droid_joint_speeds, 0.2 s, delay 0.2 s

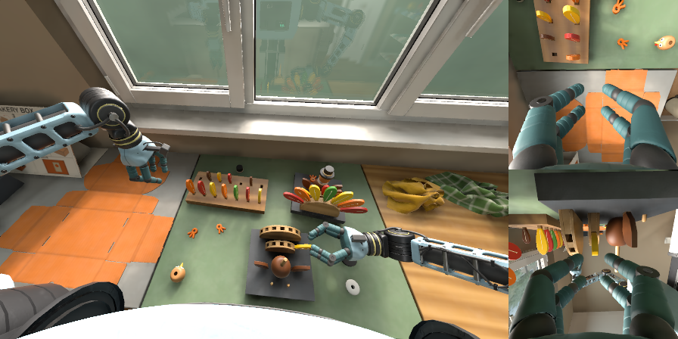R joints 67 78 -121 110 -1 53 -52, 287 -154 112, -3 99 -17, -100 -2 1, 28, tips 18 -21 130, 19 23 131, -19 18 131, -19 -18 131. L joints 102 79 -101 116 -87 90 -143, 412 337 221, 0 0 -100, -100 1 0, 24, tips 19 20 131, 19 -20 131, -19 -20 131, -19 20 131. Torso joints 689. Base. Camera 129 7 633, 62 6 -78, 9 -100 0

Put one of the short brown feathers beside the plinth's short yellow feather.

[0.31, -0.09, 0.08, 0.94, -0.33, -2.21, 1.11, 0.75, 0.000, 0.000, 0.000, 0.000, 0.000, 0.000, 0.000, 0.000, 0.000, 0.000, 0.000, 0.000, 0.00, -0.01, 0.00, -0.01, 0.00, 0.00, 0.00, 0.78, 0.000, 0.000, 0.000, 0.000, 0.000, 0.000, 0.000, 0.000, 0.000, 0.000, 0.000, 0.000, 0.000, 0.000, 0.000, 0.00]
